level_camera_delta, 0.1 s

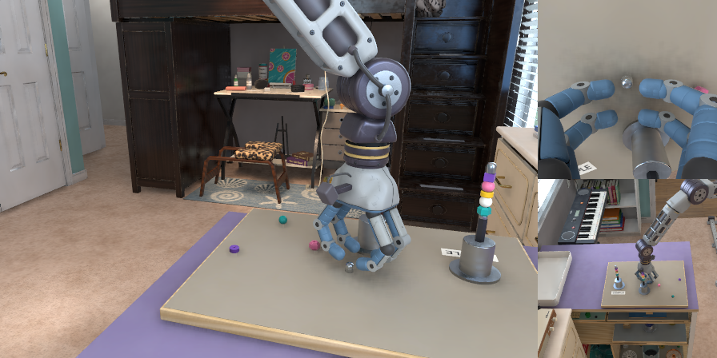R 131 305 566, -1 100 -1, -69 0 73, 23, tips 18 -19 130, 18 20 130, -18 19 131, -18 -19 131. Base. Camera 334, 0 30 95, 100 0 0

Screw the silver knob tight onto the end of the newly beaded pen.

R500506500500500500499t500500500i500500500m500500500r500500500 B500500500
